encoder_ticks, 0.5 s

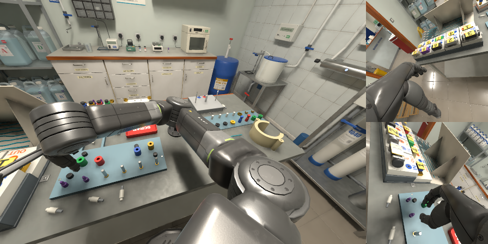R joints 85 23 -66 120 51 -99 67, 441 1 126, 5 2 -100, 95 30 5, 23, tips 15 28 124, 24 66 125, 6 66 125, -10 40 66, -21 39 59. L joints 73 112 -22 101 111 -96 2, 261 523 329, 0 0 -100, -100 0 0, 96, tips 15 12 123, 21 -106 124, 4 -106 125, -13 -107 122, -28 -104 102. Torso joints 228. Base. Head -48 38. Camera 100 -62 473, 46 -59 -66, -74 -67 8
3013,2304,1294,3418,2629,920,2812,23,15,28,124,24,66,125,6,66,125,-10,40,66,-21,39,59,2882,3323,1795,3200,3307,956,2076,96,15,12,123,21,-106,124,4,-106,125,-13,-107,122,-28,-104,102,228,0,0,2048,1500,2475

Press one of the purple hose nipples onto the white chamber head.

2946,2320,1243,3426,2547,969,2817,23,15,27,124,24,66,125,6,66,125,-10,40,65,-21,39,60,2883,3324,1794,3200,3306,956,2076,96,15,12,123,21,-106,124,4,-106,125,-13,-107,122,-28,-104,102,228,0,0,2048,1500,2475
